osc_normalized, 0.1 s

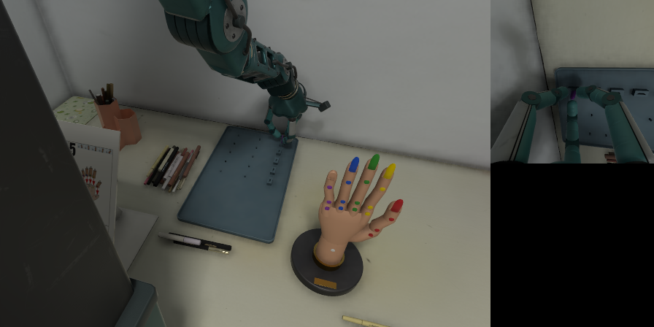R 535 -142 41, 12 0 -99, -85 52 -10, 16, tips 0 -16 152, 14 8 152, -14 8 152. Base. Camera -163 -214 553, 72 19 -67, 28 -96 3

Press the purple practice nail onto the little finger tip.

[0.000, 0.000, 0.000, 0.000, 0.000, 0.000, 0.90, 0.000, 0.000, 0.000, 0.000, 0.000, 0.000, 0.003, -0.008, 0.000, 0.000, 0.000, 0.000]
